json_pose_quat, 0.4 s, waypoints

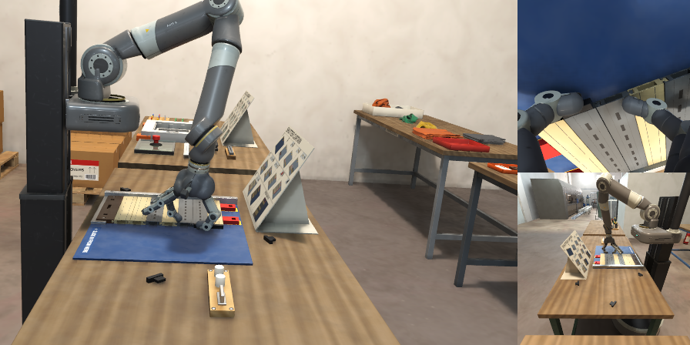R 313 -200 12, -8 20 -98, -88 45 16, 45, tips 0 -36 158, 30 124 158, 0 32 160, -30 124 157. Base. Camera 144 -1706 541, 23 95 -23, 97 -22 9
{"arm": {"position": [0.313, -0.200, 0.012], "rotation": [0.017, -0.513, 0.851, 0.107], "gripper": 0.045, "thumb": [0.000, -0.036, 0.158], "index": [0.030, 0.124, 0.158], "middle": [0.000, 0.032, 0.160], "ring": [-0.030, 0.124, 0.157]}, "base": [0.000, 0.000, 0.000]}

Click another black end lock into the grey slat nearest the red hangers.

{"arm": {"position": [0.315, -0.206, 0.026], "rotation": [0.018, -0.522, 0.846, 0.109], "gripper": 0.041, "thumb": [0.000, -0.032, 0.157], "index": [0.030, 0.125, 0.157]}, "base": [0.000, 0.000, 0.001]}
